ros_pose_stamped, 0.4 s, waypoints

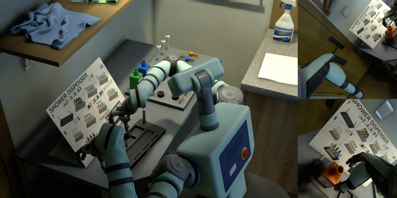R 477 28 129, -2 0 -100, 100 -1 -2, 62, tips 13 2 105, 18 76 105, 3 76 105. L 302 384 315, 0 0 -100, -100 0 0, 81, tips 13 10 103, 18 -89 104, 3 -90 105. Base. Camera -396 1083 1329, 44 -65 -61, -84 -55 -2
right_pose: {position: {x: 0.4766, y: 0.0281, z: 0.1292}, orientation: {x: -0.709, y: -0.705, z: 0.008, w: 0.007}}
right_gripper: {position: 0.0618}
right_thumb: {thumb_x: 0.0126, thumb_y: 0.0018, thumb_z: 0.1045}
right_index: {index_x: 0.0177, index_y: 0.0763, index_z: 0.1054}
right_middle: {middle_x: 0.0030, middle_y: 0.0763, middle_z: 0.1050}
left_pose: {position: {x: 0.3017, y: 0.3845, z: 0.3147}, orientation: {x: 0.707, y: -0.707, z: 0.000, w: 0.002}}
left_gripper: {position: 0.0806}
left_thumb: {thumb_x: 0.0127, thumb_y: 0.0103, thumb_z: 0.1033}
left_index: {index_x: 0.0178, index_y: -0.0890, index_z: 0.1043}
left_middle: {middle_x: 0.0034, middle_y: -0.0895, middle_z: 0.1052}
base: {forward: 0.0000, left: 0.0000, turn_left: 0.000}

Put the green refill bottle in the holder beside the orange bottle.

right_pose: {position: {x: 0.5224, y: -0.1225, z: 0.1492}, orientation: {x: -0.692, y: -0.722, z: 0.005, w: 0.005}}
right_gripper: {position: 0.0620}
right_thumb: {thumb_x: 0.0132, thumb_y: 0.0017, thumb_z: 0.1045}
right_middle: {middle_x: 0.0031, middle_y: 0.0758, middle_z: 0.1050}
left_pose: {position: {x: 0.3017, y: 0.3834, z: 0.3151}, orientation: {x: 0.707, y: -0.707, z: 0.000, w: 0.001}}
